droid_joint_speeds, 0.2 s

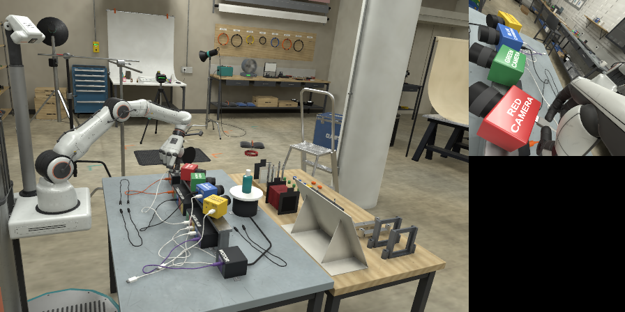R joints -27 48 60 -68 137 102, 602 195 154, -4 -2 -100, -60 -80 4, 2, tips 24 50 155, 26 83 157, 9 64 90, -15 61 80, -32 59 72. Torso joints 509. Base. Camera 190 -1510 836, 38 87 -31, 92 -38 8

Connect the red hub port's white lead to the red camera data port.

[0.02, 0.03, -0.05, -0.04, 0.03, -0.05, 1.00, 0.008, -0.003, 0.002, 0.000, 0.000, 0.000, 0.000, 0.000, -0.005, 0.000, 0.000, 0.000, 0.000, 0.000, 0.000, 0.000, 0.000, 0.000, 0.00]
